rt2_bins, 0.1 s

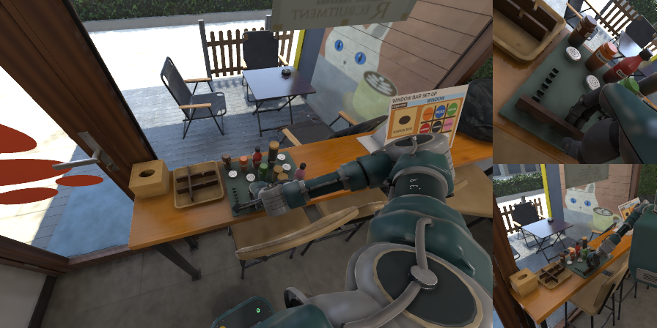R 417 -213 975, -1 0 -100, 99 -17 -1, 16, tips 15 32 124, 24 62 125, 7 63 125, -10 40 66, -21 39 59. Base. Head -25 50. Camera 123 -37 1614, 58 -27 -77, -42 -91 0

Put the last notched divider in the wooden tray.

0 128 128 128 128 128 128 216 128 129 128 128 127 128 128 126 128 128 128 128 128 128 128 128 128 128 128 128
